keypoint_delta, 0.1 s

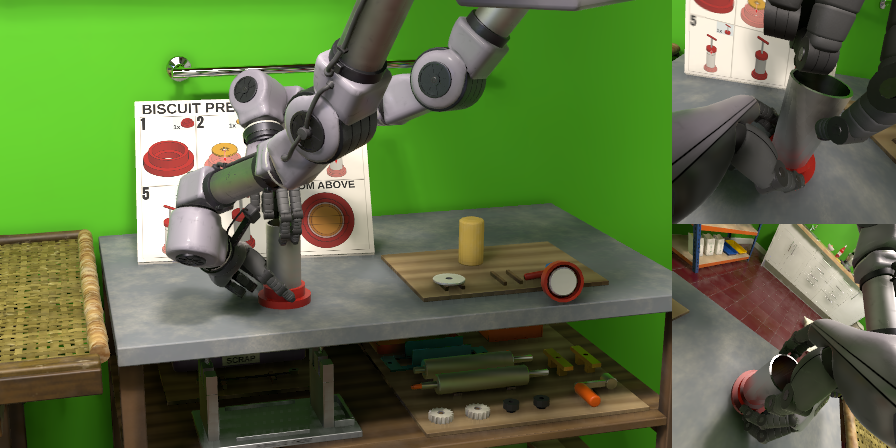R -86 472 1683, 0 100 -1, 27 -1 -96, 59, tips 15 10 125, 24 83 126, 5 84 126, -11 40 65, -27 38 59. L -92 568 1684, 71 68 20, 30 -3 -95, 61, tips 15 -8 124, 24 -81 125, 5 -87 125, -12 -43 55, -28 -40 51. Base. Camera 1349, 0 27 96, 100 1 0

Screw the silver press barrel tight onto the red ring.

R499499499500500507502501498t500500500i500500500m500500500r500500500l500500500 L501502500496500513504500484t504455489i499522496m499523496r500501501l500500500 B500500500
